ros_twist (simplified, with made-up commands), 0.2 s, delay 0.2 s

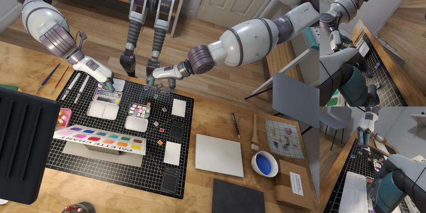R 585 -33 39, 5 20 -98, 25 95 20, 0, tips 30 54 100, 26 60 154, 8 54 93. L 531 183 37, 34 -4 -94, 2 100 -3, 9, tips 24 -37 133, 26 -79 135, 8 -54 93. Base. Camera 948 177 654, -49 5 -87, -21 96 17

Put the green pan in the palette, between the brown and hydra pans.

right_twist: {linear: {x: 0.010, y: 0.002, z: -0.017}, angular: {x: 0.00, y: 0.00, z: 0.00}}
right_gripper: {position: 0.000}
right_thumb: {thumb_x: 0.000, thumb_y: 0.000, thumb_z: 0.000}
right_index: {index_x: 0.000, index_y: 0.000, index_z: 0.000}
right_middle: {middle_x: 0.000, middle_y: 0.000, middle_z: 0.000}
left_twist: {linear: {x: 0.010, y: -0.001, z: -0.030}, angular: {x: 0.00, y: 0.00, z: 0.00}}
left_gripper: {position: 0.009}
left_thumb: {thumb_x: 0.000, thumb_y: 0.000, thumb_z: 0.000}
left_index: {index_x: 0.000, index_y: 0.000, index_z: 0.000}
left_middle: {middle_x: 0.000, middle_y: 0.000, middle_z: 0.000}
cmd_vel: {linear: {x: 0.000, y: 0.000}, angular: {z: 0.00}}
